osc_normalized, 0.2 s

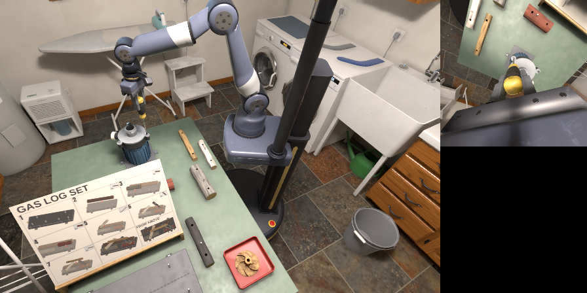R 529 92 1125, 0 2 -100, 28 96 1, 31. Base. Camera 197 848 1724, 0 -68 -74, -100 -4 5

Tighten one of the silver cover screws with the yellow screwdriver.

[0.002, 0.006, 0.000, 0.001, 0.000, -0.705, 0.61, 0.000, 0.000, 0.000]
